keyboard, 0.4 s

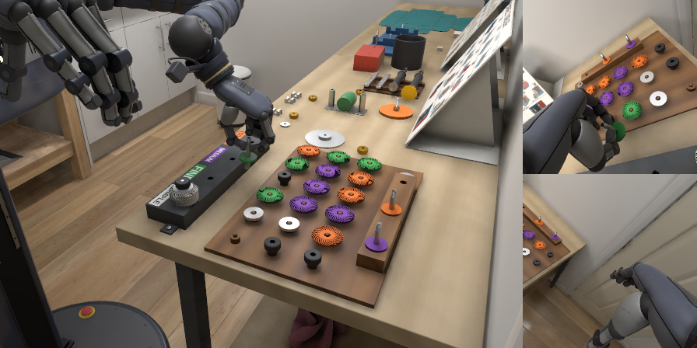R -169 140 369, 0 100 0, 96 0 -27, 96, tips 15 -12 123, 21 106 124, 4 106 125, -13 107 122, -28 104 102. L -23 384 723, 1 100 0, -96 1 27, 0, tips 17 -35 106, 19 -55 109, 6 -45 64, -10 -42 57, -22 -41 53. Base. Camera 472, 0 51 86, 100 1 0

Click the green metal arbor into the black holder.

L> a63 f10 w4
